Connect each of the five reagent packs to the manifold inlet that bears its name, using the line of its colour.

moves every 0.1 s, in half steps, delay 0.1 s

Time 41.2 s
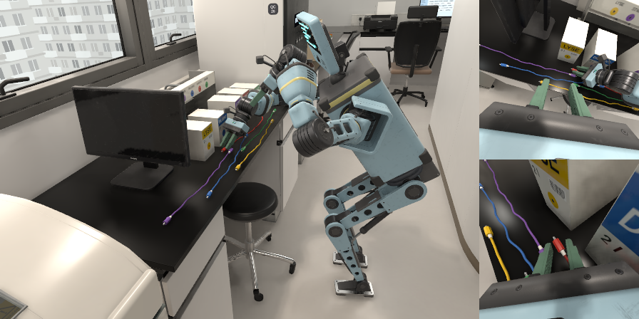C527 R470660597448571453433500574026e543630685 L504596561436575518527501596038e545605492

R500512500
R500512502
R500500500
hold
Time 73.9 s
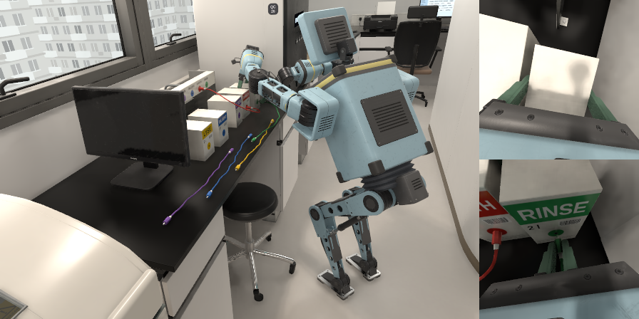C527 R521651728443574537537483591013e627605725 L494632738471595508538503592100e513602660

hold
hold
hold
R496502502
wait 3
R496504502
R492504504
R488504505502500500500e494492492
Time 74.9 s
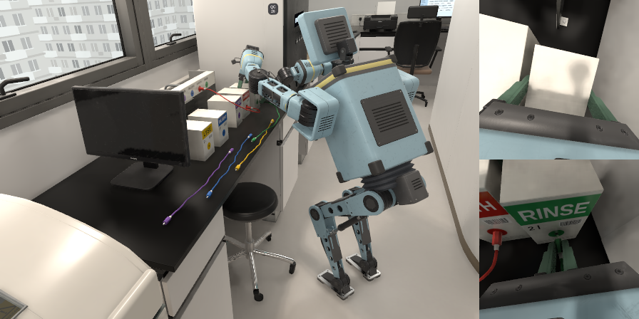C527 R520651728443574537537483591013e627605725 L494632738471595508538503592100e513602660

R488502505e492494492
R486500505
R484500507
R480500509500498504500
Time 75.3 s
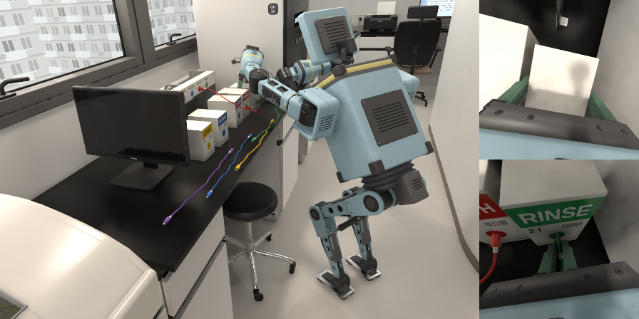C527 R519651728444574537537482591013e625605723 L494632738471595508538503592100e513602660

R479500511
R475500513502500506500
R471498514
R469498516502498508500
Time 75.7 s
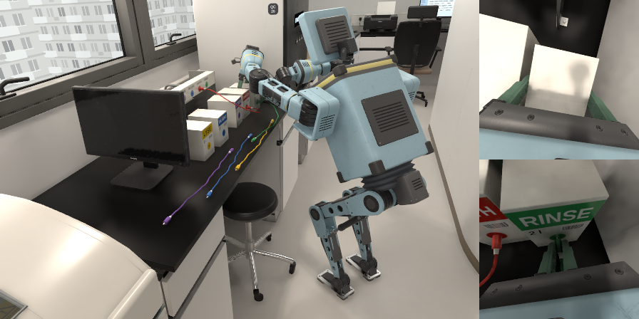C527 R518651728444574537537482591013e624605723 L494632738471595509538503592100e513602660

R465498516503498510500 L504538508
R463498516
R463496516505498510500
R494504502500500500500 L494506502500500500500
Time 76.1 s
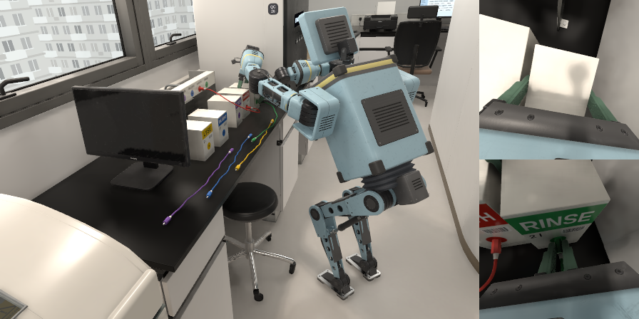C527 R517651729444574537538482591013e623606722 L493632738470595509537503593100e513602660

R498504502500500502500
hold
hold
hold
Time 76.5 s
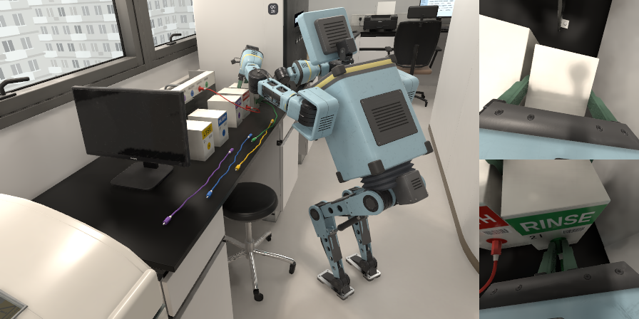C527 R516651729443573537537482591013e623606722 L493632738470595508536503593100e513602660

hold
R498500500 L498502500500500500500
hold
hold
hold
R500500500 L500500500
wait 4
R500500500500500500517 L500500500500500500510
hold
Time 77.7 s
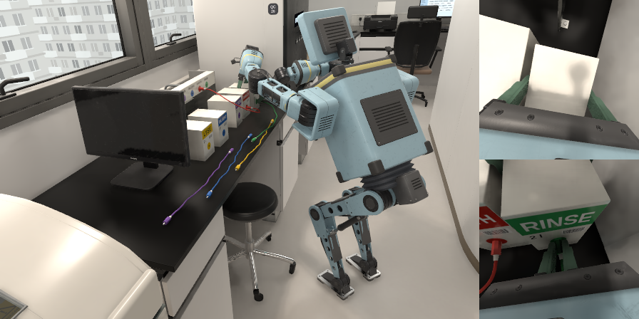C527 R516651729443573537537482591013e623606722 L493632738470595508536503593100e513602660

hold
hold
hold
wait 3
R500500498500500502500
